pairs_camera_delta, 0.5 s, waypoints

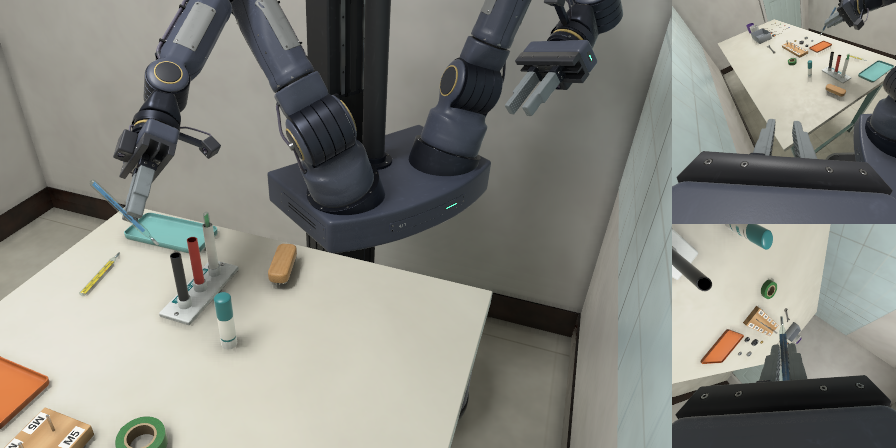R -282 -18 812, -7 88 -47, 56 -35 -75, 11. L 292 -186 913, -61 77 -18, -53 -23 82, 24. Camera 659, -1 -83 -56

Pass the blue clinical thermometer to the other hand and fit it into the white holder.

R: position x=+53 y=-12 z=+20 rotation rx=-9.1 ry=-33.3 rz=+2.5 grip=-2 | L: position x=-182 y=+18 z=-42 rotation rx=+4.7 ry=+1.4 rz=+2.1
